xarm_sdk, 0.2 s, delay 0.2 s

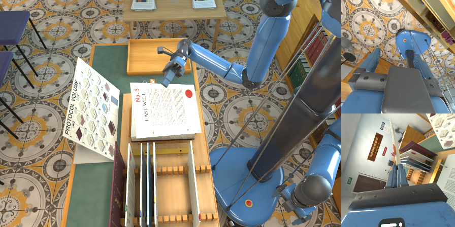R 439 -321 315, 79 60 -6, 31 -49 -81, 5. L 270 281 167, 0 0 -100, 0 -100 0, 94. Base. Camera 743 282 1105, -27 -49 -83, -88 48 1
right.set_servo_cartesian([438.7, -321.1, 315.2, -94.1, -35.2, -50.3])
right.set_gripper_position(41)
left.set_servo_cartesian([269.5, 281.1, 166.7, 179.9, 0.0, 0.0])
left.set_gripper_position(850)
base.move(0.0, 0.0, 0.0)

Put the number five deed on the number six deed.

right.set_servo_cartesian([419.4, -374.6, 256.3, -93.1, -18.8, -57.5])
right.set_gripper_position(4)
left.set_servo_cartesian([269.4, 281.2, 166.7, 180.0, -0.1, 0.0])
base.move(0.0, -0.1, 0.0)
